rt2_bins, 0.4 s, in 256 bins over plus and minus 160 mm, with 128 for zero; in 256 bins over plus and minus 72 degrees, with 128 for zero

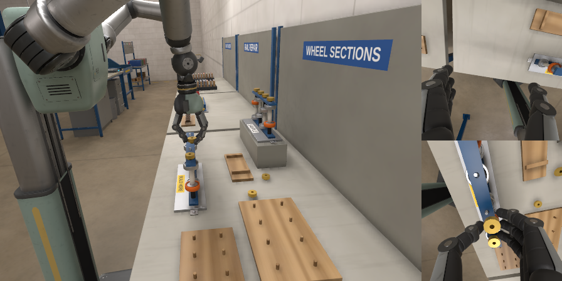R 399 -107 202, 1 0 -100, 97 -24 1, 24, tips 0 -21 145, 23 17 146, 0 21 147, -23 16 146. L 424 331 302, 1 0 -100, 0 -100 0, 126, tips 0 76 145, 23 -74 147, 0 -74 147, -23 -74 147. Base. Camera 332 -915 488, 15 93 -35, 98 -17 -5

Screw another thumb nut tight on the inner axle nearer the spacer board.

0 122 130 129 128 128 132 238 128 130 127 128 127 128 128 126 128 128 127 127 128 128 128 128 128 128 0 128 128 128 128 128 128 128 128 128 128 128 128 128 128 128
